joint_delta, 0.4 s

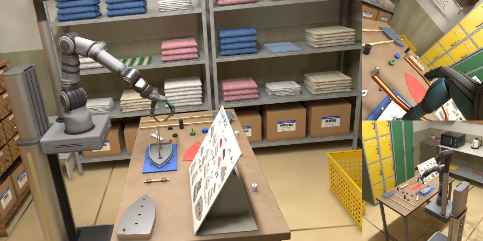R joints 47 6 27 121 33 20 -48, 477 -105 174, 3 0 -100, 100 -1 3, 81, tips 13 -11 103, 18 89 104, 3 85 105. Torso joints 577. Base. Camera 584 -1634 728, -2 93 -36, 100 -2 -9

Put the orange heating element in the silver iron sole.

R598552465452583564305490t500511503i500495501m500494500 B500500500
